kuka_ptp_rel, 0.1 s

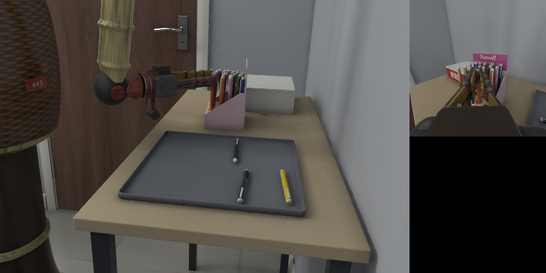R joints -16 43 74 71 -41 -95 -4, 492 325 131, 54 84 -2, 84 -54 -1, 9. Torso joints 415. Base. Camera 893 -656 347, -36 87 -34, 92 39 2

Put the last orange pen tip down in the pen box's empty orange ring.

GRIP(24.4)
